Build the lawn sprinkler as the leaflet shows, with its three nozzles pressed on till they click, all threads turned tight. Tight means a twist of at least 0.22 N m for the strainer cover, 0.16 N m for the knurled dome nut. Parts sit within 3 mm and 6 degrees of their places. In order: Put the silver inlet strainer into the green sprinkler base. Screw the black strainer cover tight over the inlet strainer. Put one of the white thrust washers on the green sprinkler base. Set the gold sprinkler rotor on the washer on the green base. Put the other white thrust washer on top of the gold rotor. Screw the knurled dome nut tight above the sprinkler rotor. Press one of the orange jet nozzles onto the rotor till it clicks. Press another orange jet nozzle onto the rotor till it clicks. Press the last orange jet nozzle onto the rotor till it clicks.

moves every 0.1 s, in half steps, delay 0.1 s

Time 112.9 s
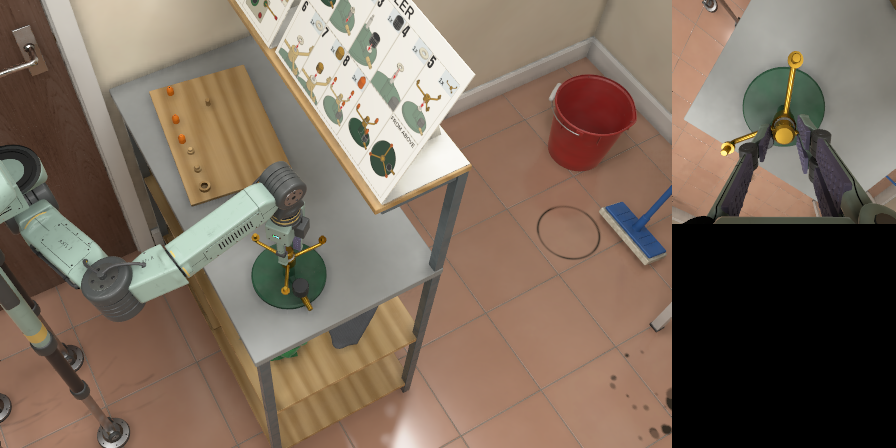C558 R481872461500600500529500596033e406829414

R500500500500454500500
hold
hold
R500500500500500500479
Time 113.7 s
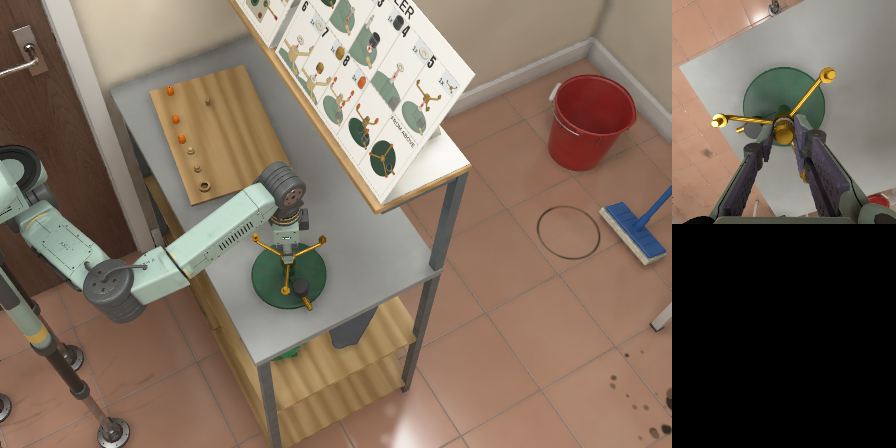C558 R481872461500600500490500599025e406830414

hold
R500500500500524500500
R500500500500564500500
R500500500502596501500
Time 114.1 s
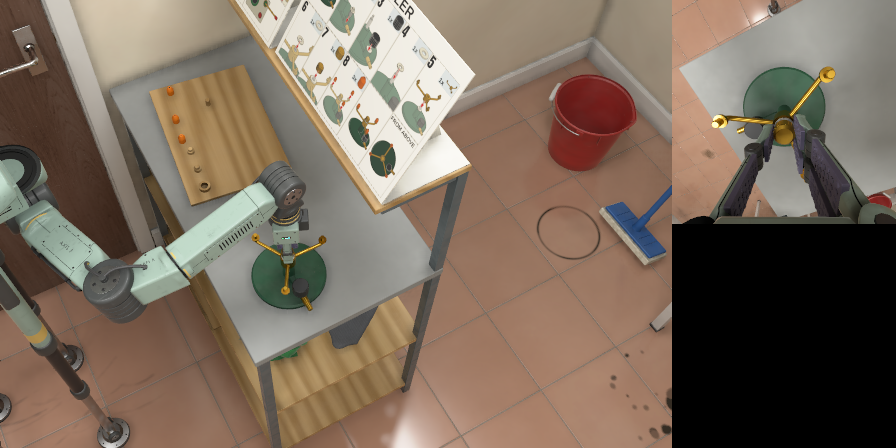C558 R481872461500600500495500600024e406830414

R500500500502608501500
R500500500500612500500
R500500500500610500500
R500500500501608498500
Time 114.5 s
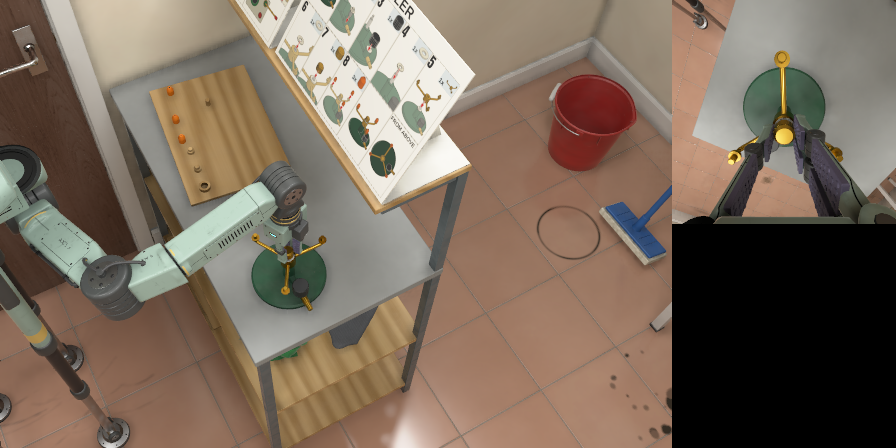C558 R481872461500600500555500584024e405827414

R500500500501610498500
R502500501501610498500
R502500501501610498500e492474503
R502500501501610498500
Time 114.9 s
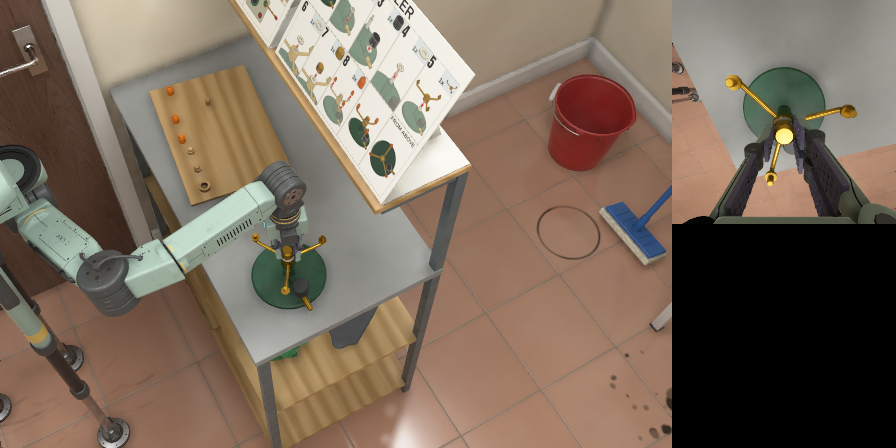C558 R480872461500600500599500513024e404823415

R502500501501612498500
R502500501501610498500
R502500501501610498500e497494501
R502500501501610498500e500502500
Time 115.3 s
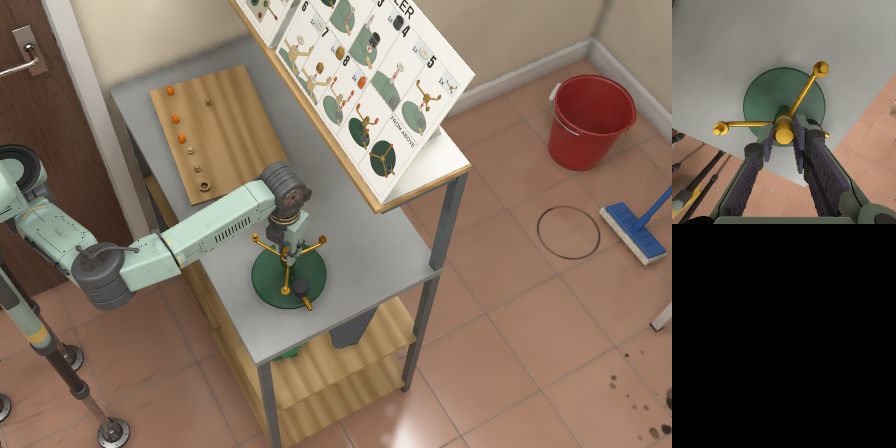C558 R480872461500600500580500440024e403818416

R502500501500610500500
R502500501500610500500e500500500
R503500499498612499500e501504498
R503500499498610499500
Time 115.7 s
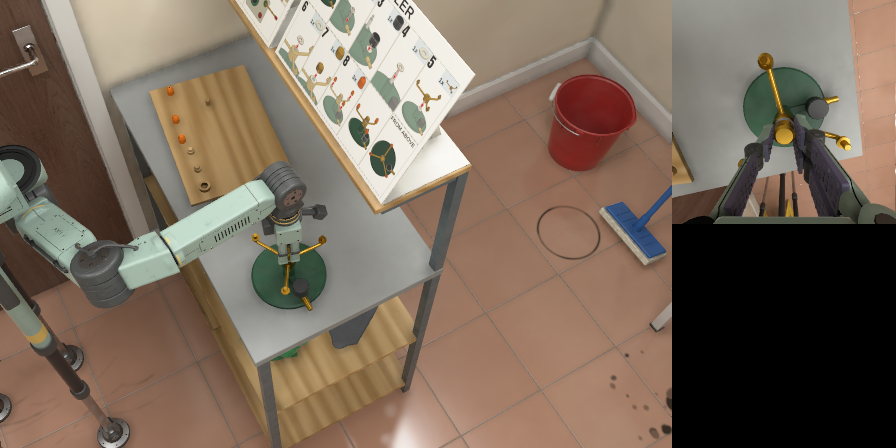C558 R480872462500600500514500401024e403818416

R503500499500610500500e500502500
R503500499498610499500e499506497
R503500499498612499500
R503500499500610500500e500500500
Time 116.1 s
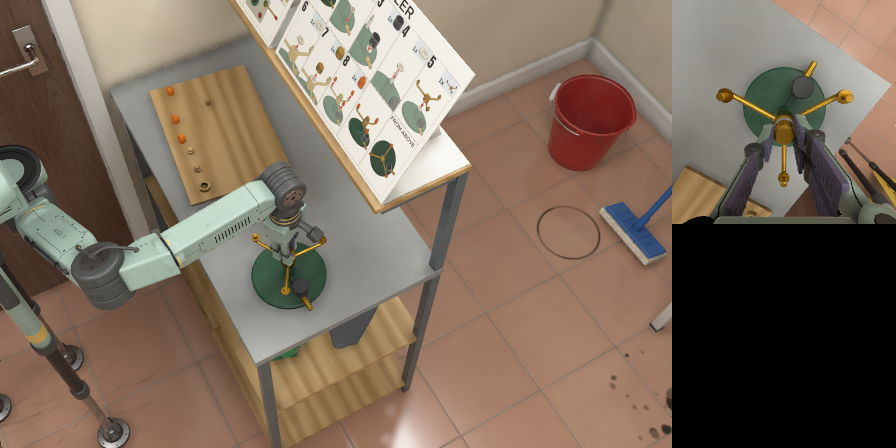C558 R481872462500600500441500419024e403819416

R503500499500610500500e501506498
R501500498500612500500
R501500498500608500500e500500500
R501500498500586500500e503506499
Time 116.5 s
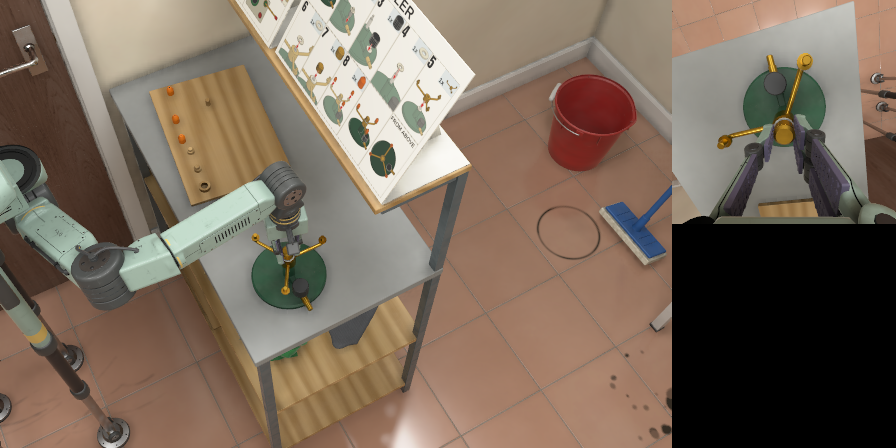C558 R481872462500600501401500484024e403818416

R501500498500546500500
hold
hold
R501500498500500500510
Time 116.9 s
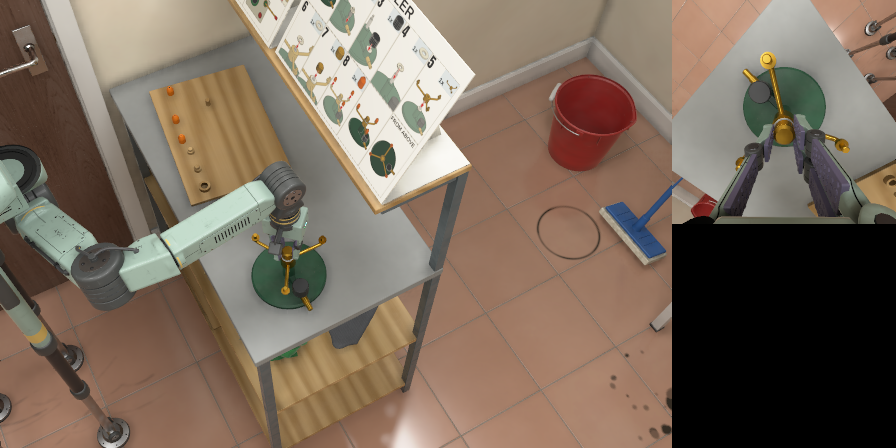C558 R481872462500600500403500524024e403819416

R501500498500500500509
hold
hold
R499500502500492500500
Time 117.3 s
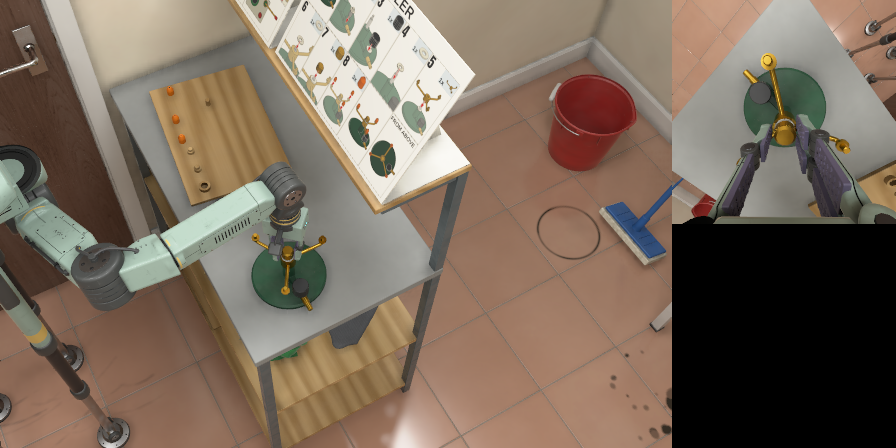C558 R481872461500600500403500524033e403819416

R499500502500456500500
R500500500500416500500
R500500500498394499500
R500500500498392499500
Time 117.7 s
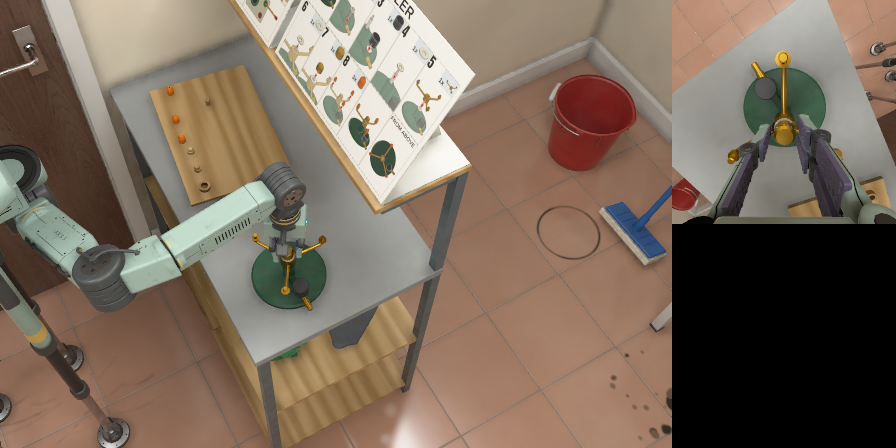C558 R481872461500600500400500494033e403821415

R499500502500388500500
R500502500499392502500
R500500500500392500500e508526497
R499500502500390500500
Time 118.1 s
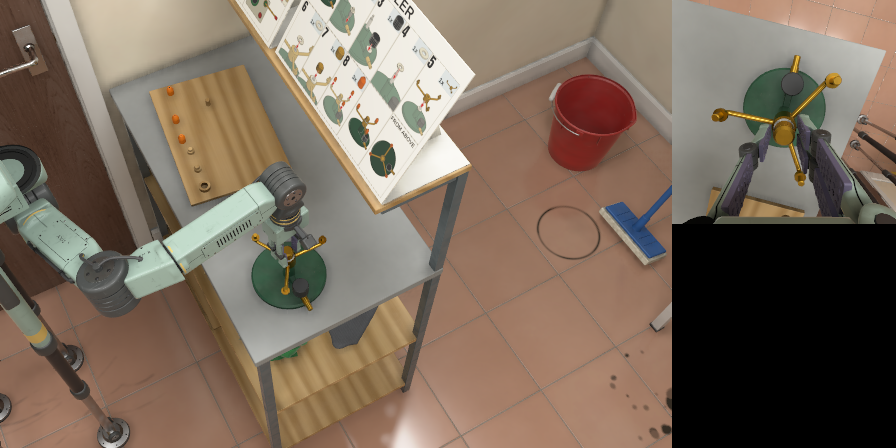C558 R481872461500600500425500433033e405825415

R500500500500388500500
R500500500498388499500
R500500500498390499500
R500500500500388500500e500500500
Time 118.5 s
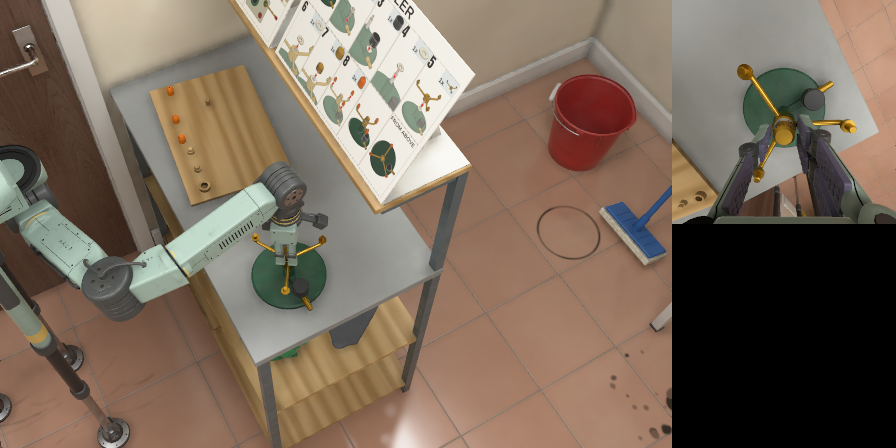C558 R481872461500600500503500400033e406829414

R500500500500388500500e497490501
R501500498500392500500
R500500500500392500500
R500500500500390500500
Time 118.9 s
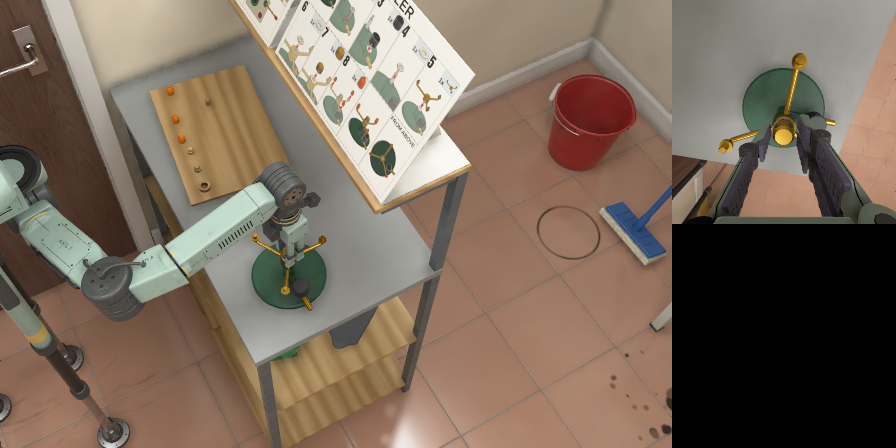C558 R481872461500600500572500431033e406829414

R500500500500390500500e497488501
R500500500500390500500
R498500499498390499500
R500502500500388500500
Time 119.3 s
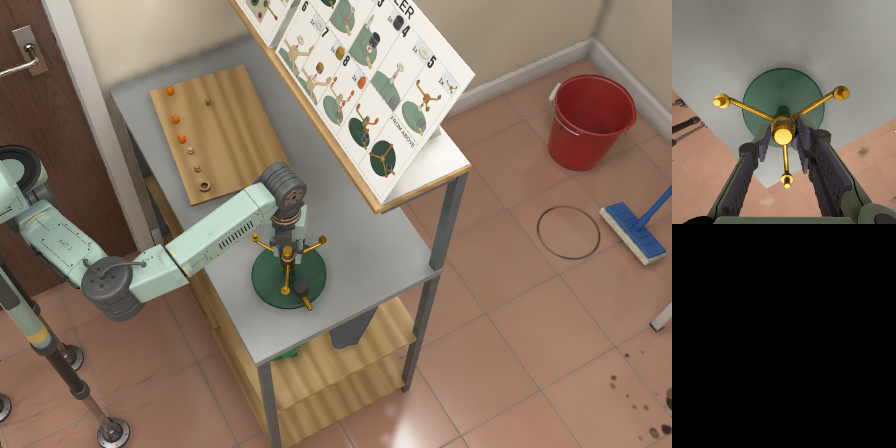C558 R481872461500600500600500491033e406828414

R500500500500388500500
R500500500500390500500e497488501
R500500500498392499500
R501498498498390499500
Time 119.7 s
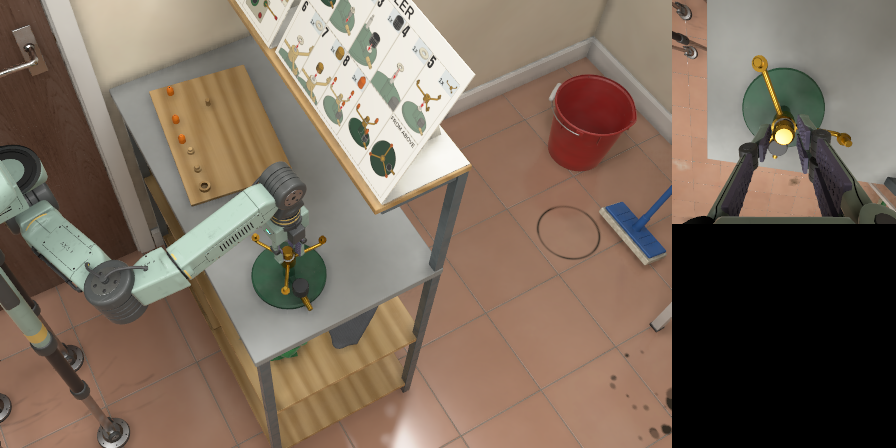C558 R481872461500600500577500564033e406830414

R500500500500390500500
R500500500500396500500
R500500500500434500500
hold
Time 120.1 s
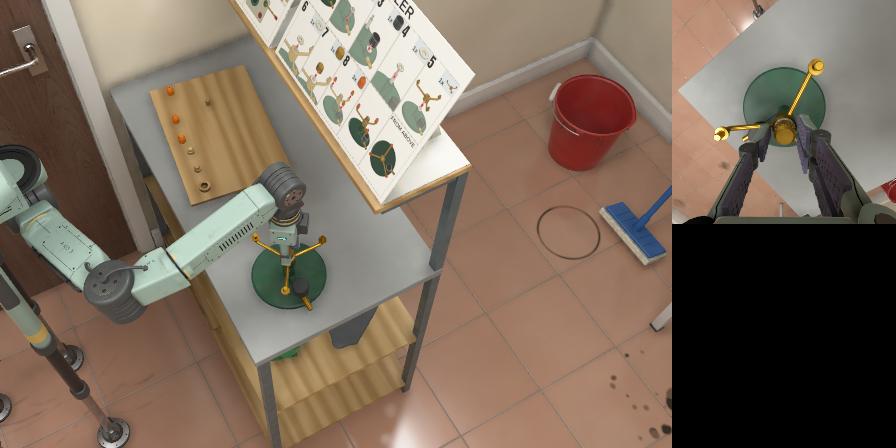C558 R481872461500600500502500600033e406831414

hold
R500502500500500500479
hold
R500500500
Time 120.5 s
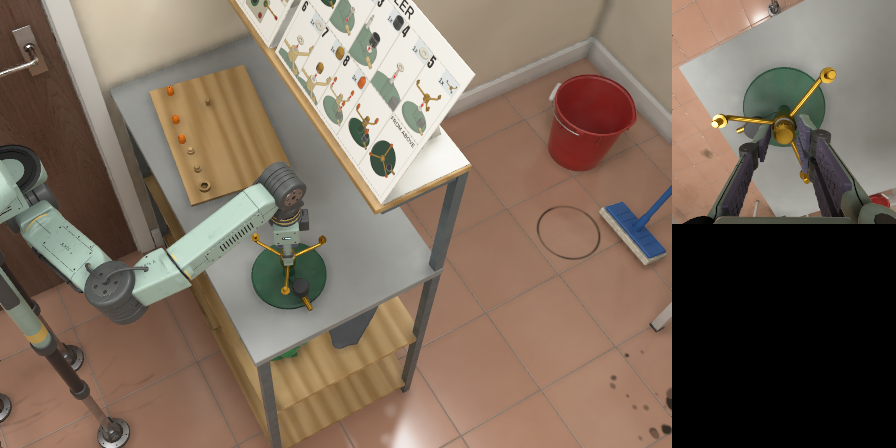C558 R481872461500600500490500599033e406832414

hold
hold
hold
R500500500500508500500
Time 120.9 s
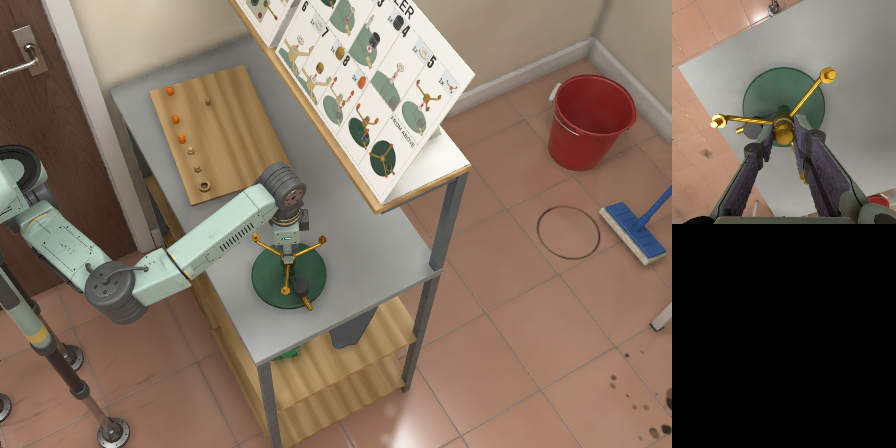C558 R481872461500600500490500599024e406832414

R500500500500546500500
R500500500500588500500
R500500500500608500500
R500500500500614500500
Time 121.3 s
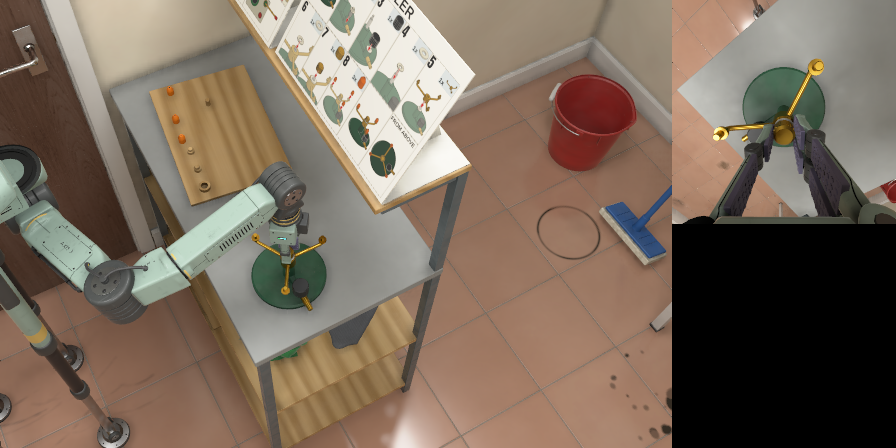C558 R481872461500600500520500598024e406831414

R500500500500616500500e496474505
R500500500500618500500
R500500500500616500500
R500500500500616500500
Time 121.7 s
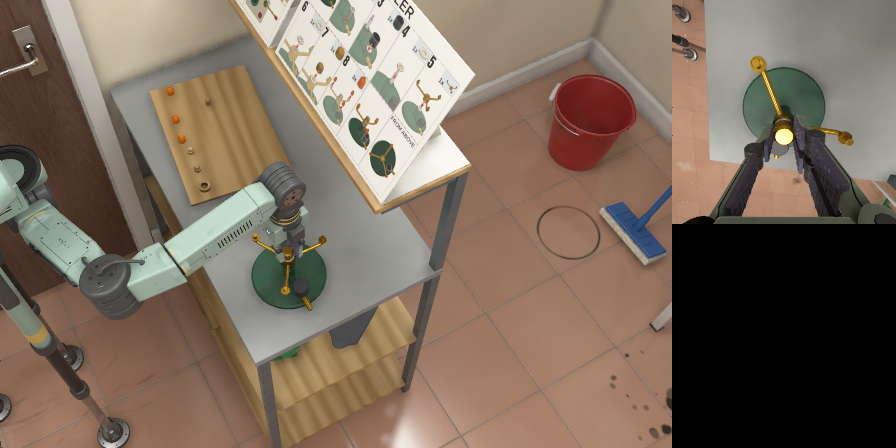C558 R481872461500600500584500554024e405826414

R502500501500614500500
R502500501500616500500
R502500501501616498500
R502500501501616498500
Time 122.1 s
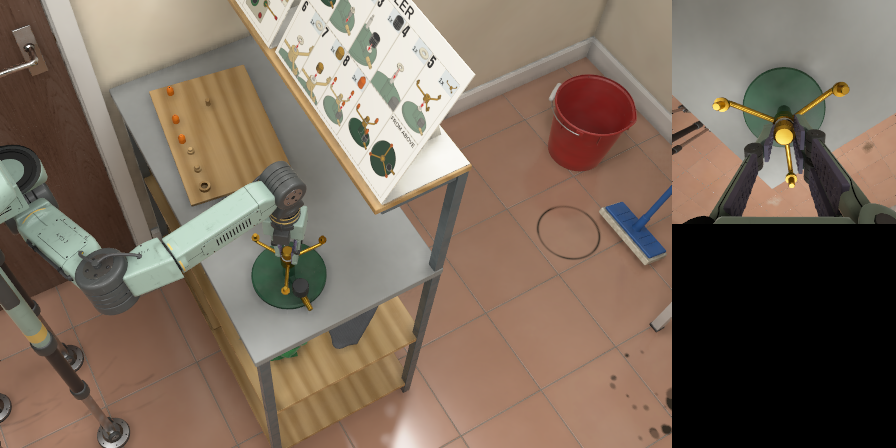C558 R480872461500600500597500475024e404822415

R502500501500616500500
R502500501500614500500e498488504
R502500501500616500500e500500500
R502502501501616498500
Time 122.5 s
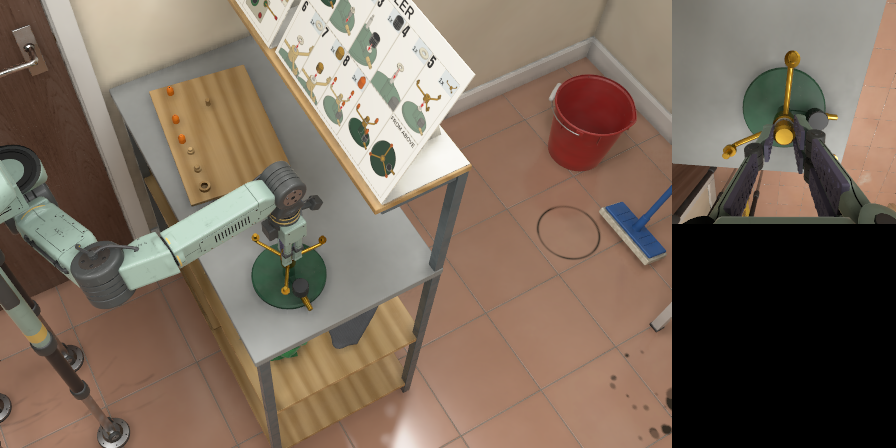C558 R480872461500600500548500412024e403818416

R502502501501616498500e501506498
R503504499500618500500
R503504499500618500500e499496502
R503506499500618500500e501506498
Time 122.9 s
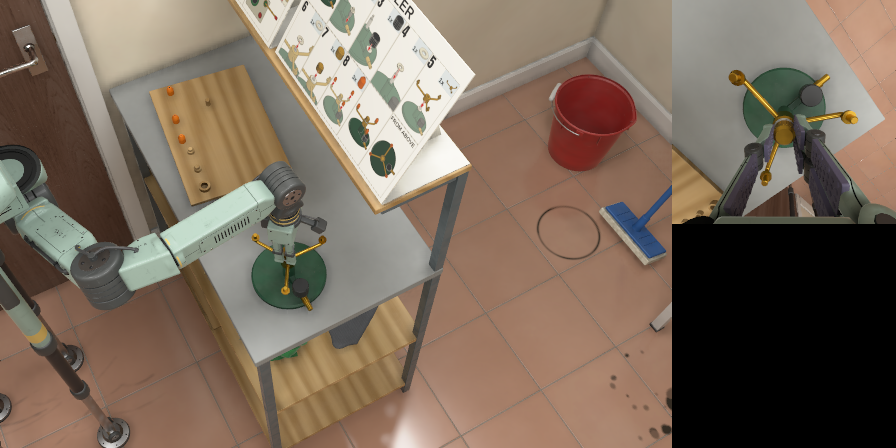C558 R481872462500600500469500405024e403818416

R503506499500618500500e502510496
R503508499500614500500
R503508499500602500500e501506498
R503508499500586500500e501516494
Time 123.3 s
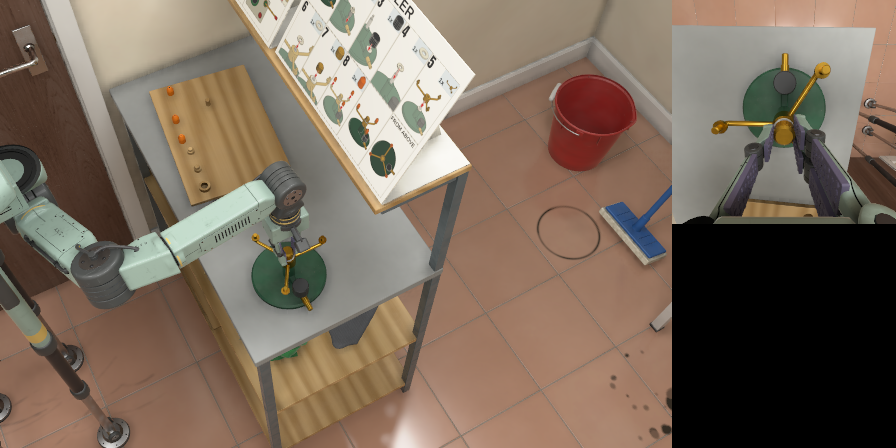C558 R481872462500600500413500450024e403818416

R501508498500566500500
R501508498500550500500
R500508500500536500500
R502508501500526500500
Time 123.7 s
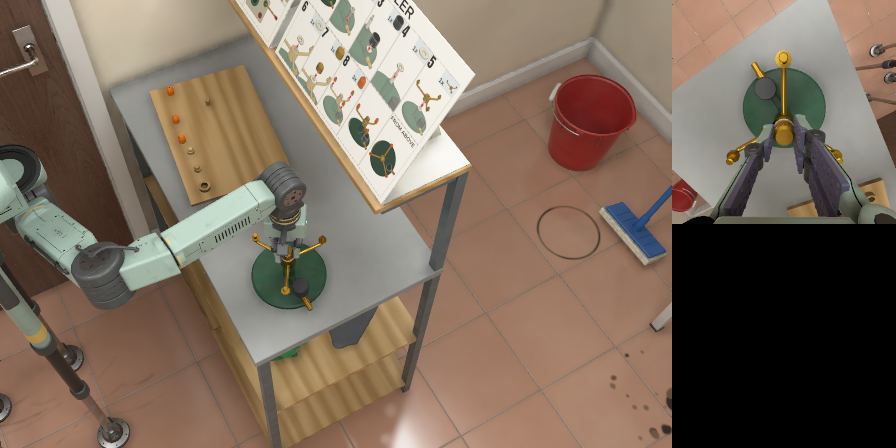C558 R481873461500600500400500507024e403818416

R502508501500518500500
R502508501500512500500
R502506501501508498500
R502506501501506498500
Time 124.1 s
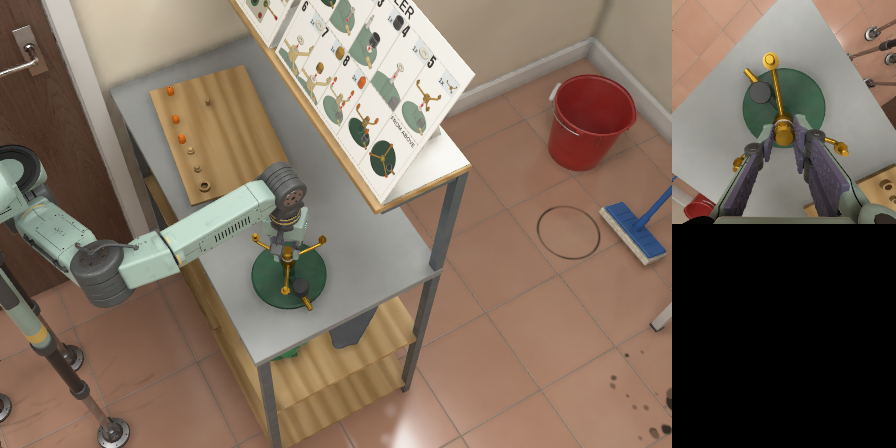C558 R481873461500600500402500520024e403818416

hold
hold
R502504501
R502500501500502500512
hold
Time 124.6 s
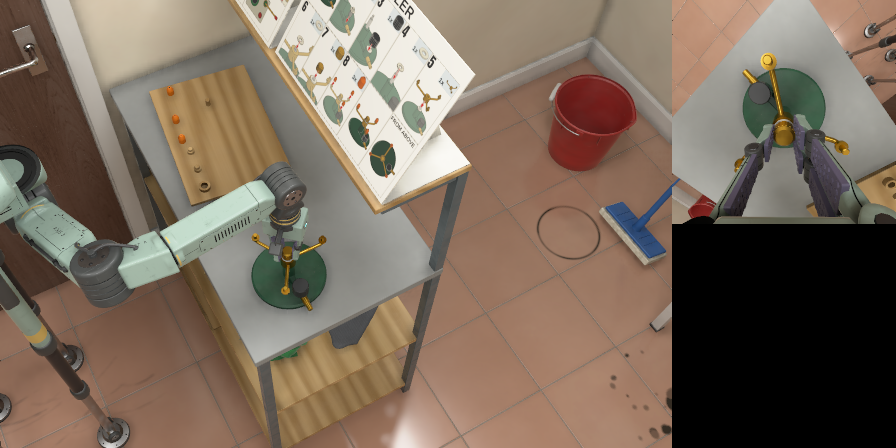C558 R481873461500600500403500522023e403817416

hold
R500500500501500498500
hold
hold
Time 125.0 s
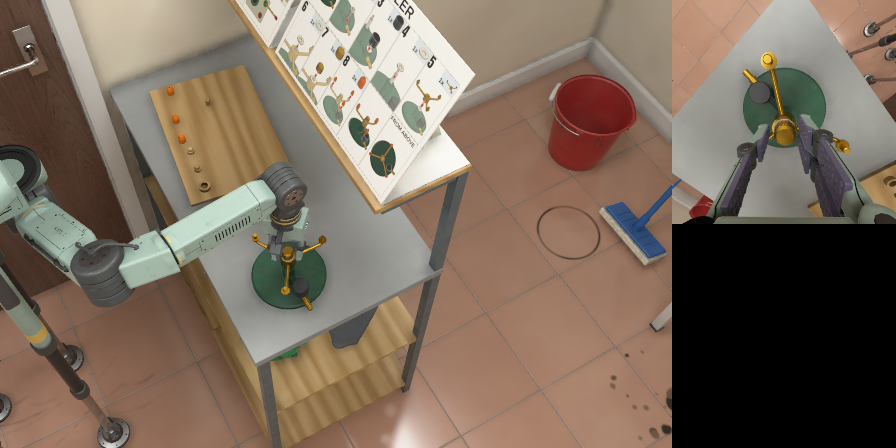C558 R481873461500600500403500523036e403817416

R499478502
R497458503500494500500
R486454518502476496500e491492496
R472466534502454490496e489518480
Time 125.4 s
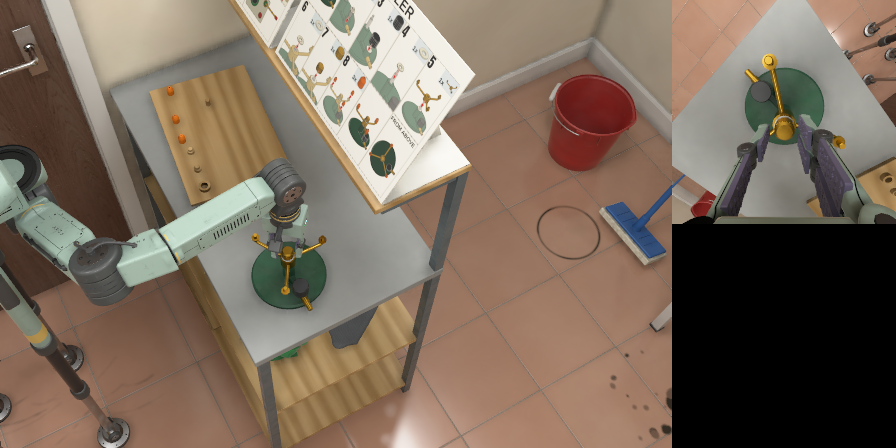C558 R481868462500600500402500522036e402816417

R458482551503430484500e483530469
R447492564502412481500e480528467
R445498570499400478500
R449504565497398477500
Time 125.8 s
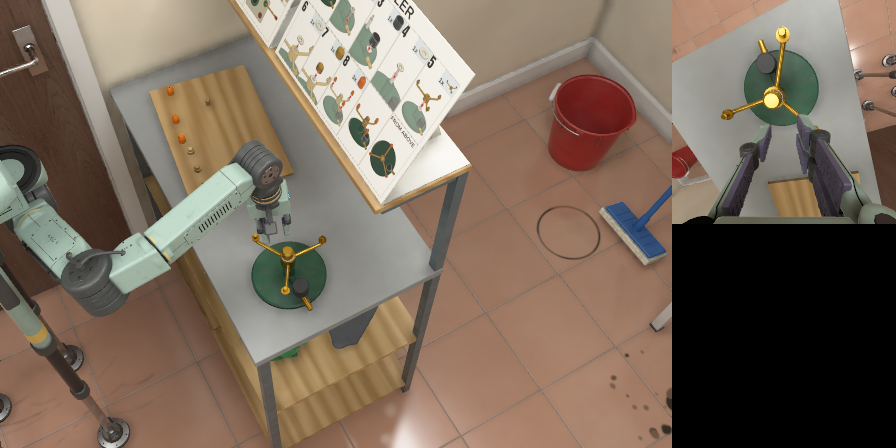C558 R473864471509599504403510477032e399820412

R454508559493400475500
R456508555492400474500
R457508553487400475500
R458508551484402473500
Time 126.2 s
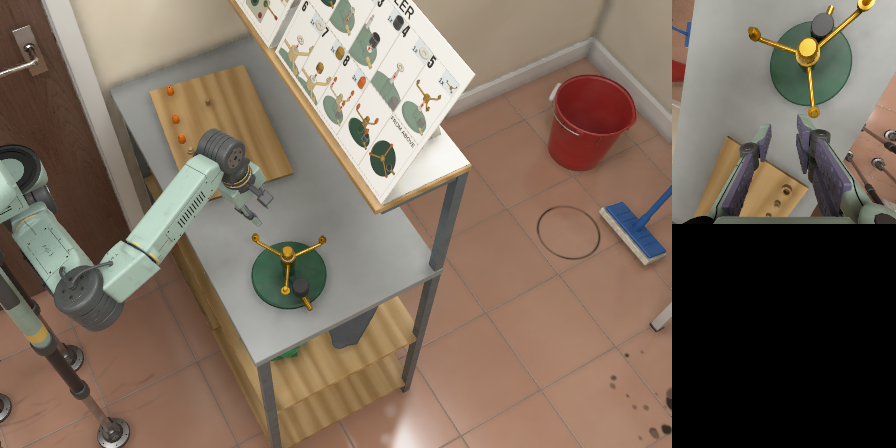C558 R463865484522597511445521419032e396825407

R458508549480404471500
R461508548478404471500
R462508547475404472500
R462508547473404473500
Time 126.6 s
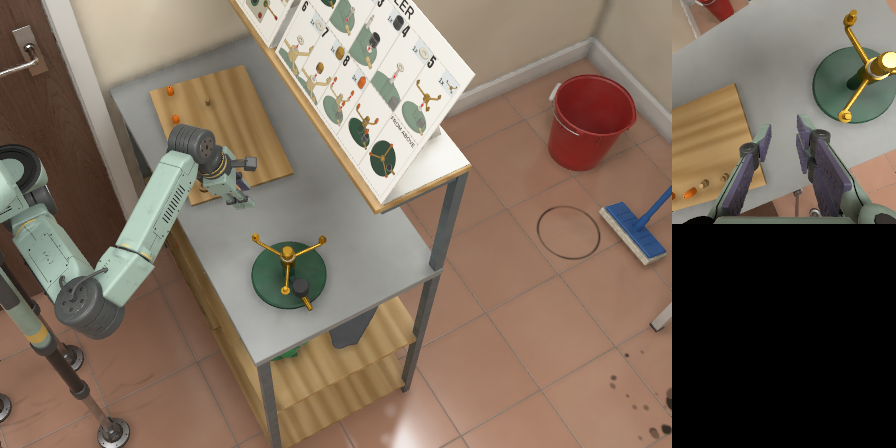C558 R454866494532593516514512402032e396830405

R462508547471404472500
R462508547469406471500e516516509
R462508547466406472500
R462508547465406471500
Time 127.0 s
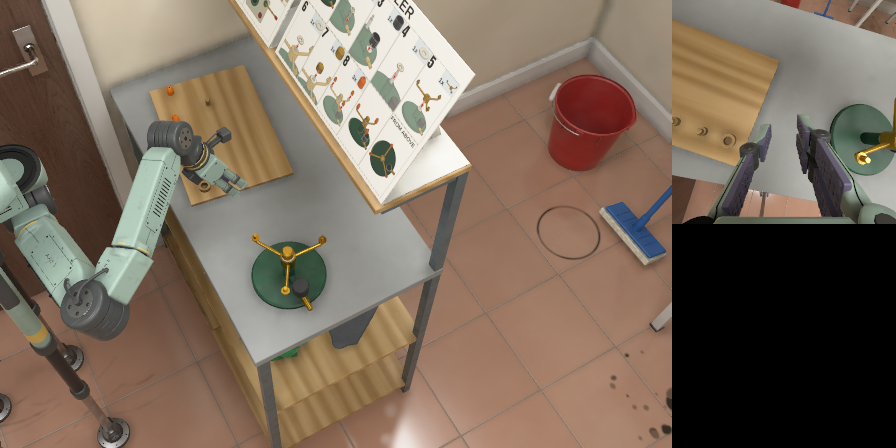C558 R447868503538590521572486432032e398833406

R462506547465408471500
R462506547464408473500
R462508547461406474500
R459508548461406474500
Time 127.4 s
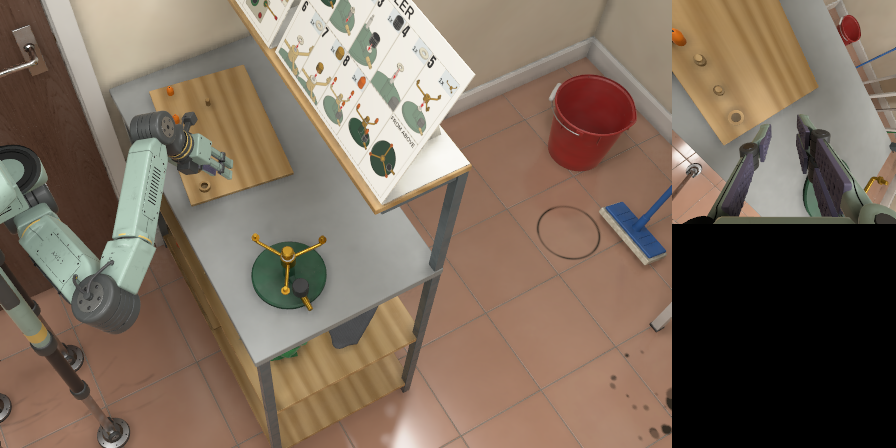C558 R439869513541588525591459496032e402833409

R459508548463408475500
R458508549463408475500
R458508549463408475500
R456510550464408478500
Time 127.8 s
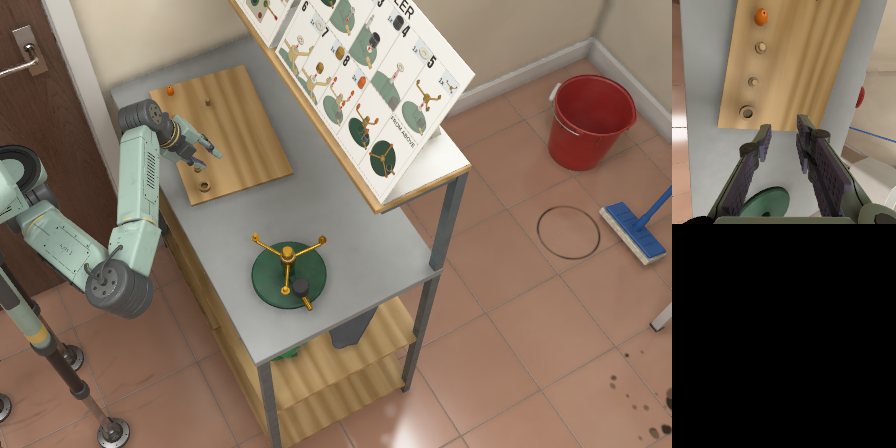C558 R431871521540588527568452555032e408830416

R455510552464406478500
R454512554464408478500
R453514558467408476500
R448518562468406477500
